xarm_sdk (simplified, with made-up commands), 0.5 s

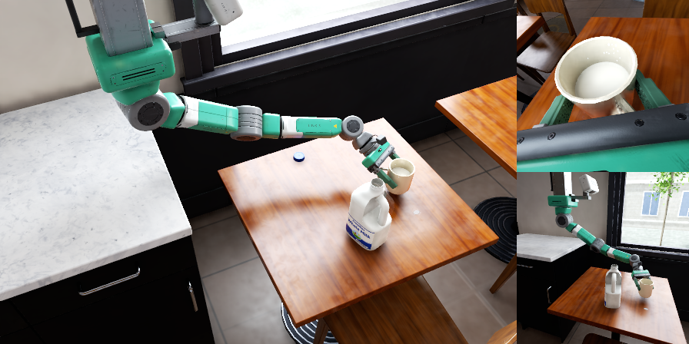R 715 -264 826, 41 -78 -47, -88 -47 0, 80. Base. Camera -102 -1068 1969, 26 64 -72, 92 -40 -3
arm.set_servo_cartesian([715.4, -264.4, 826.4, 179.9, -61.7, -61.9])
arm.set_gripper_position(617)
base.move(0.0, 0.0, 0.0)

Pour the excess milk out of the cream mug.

arm.set_servo_cartesian([695.2, -292.3, 895.3, 180.2, -62.1, -66.3])
arm.set_gripper_position(538)
base.move(-0.1, 0.0, 0.0)
